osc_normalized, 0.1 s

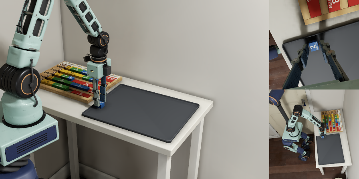R 414 31 41, -1 0 -100, 97 22 -1, 35. Base. Camera -548 -1069 845, 65 60 -46, 69 -73 1

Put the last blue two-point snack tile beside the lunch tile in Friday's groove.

[0.001, -0.001, -0.006, 0.000, 0.000, 0.000, 0.80, 0.000, 0.000, 0.000]
